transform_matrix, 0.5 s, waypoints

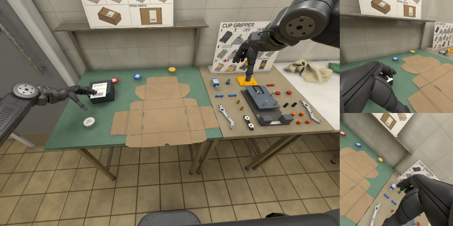R 506 -261 1180, 0 0 -100, 100 0 0, 81, tips 13 -10 103, 18 89 104, 3 90 105, -11 90 102, -24 88 86. L 599 319 985, -7 -68 -73, -98 17 -6, 81, tips 13 10 103, 18 -89 104, 3 -90 105, -11 -90 102, -24 -88 86. Base. Camera 131 -5 1436, 63 -5 -77, -7 -100 0
right matrix: 0.000 1.000 -0.004 0.506 1.000 0.000 -0.002 -0.261 -0.002 -0.004 -1.000 1.180; gripper: 0.081; thumb: 0.013 -0.010 0.103; index: 0.018 0.089 0.104; middle: 0.003 0.090 0.105; ring: -0.011 0.090 0.102; little: -0.024 0.088 0.086
left matrix: -0.170 -0.983 -0.070 0.599 -0.717 0.172 -0.675 0.319 0.676 -0.064 -0.734 0.985; gripper: 0.081; thumb: 0.013 0.010 0.103; index: 0.018 -0.089 0.104; middle: 0.003 -0.090 0.105; ring: -0.011 -0.090 0.102; little: -0.024 -0.088 0.086
base: 0.000 0.000 0.000

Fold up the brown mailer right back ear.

right matrix: -0.001 1.000 -0.004 0.505 1.000 0.001 0.000 -0.262 0.000 -0.004 -1.000 1.181
left matrix: -0.822 -0.565 -0.061 0.637 -0.567 0.824 0.002 0.237 0.050 0.036 -0.998 0.909
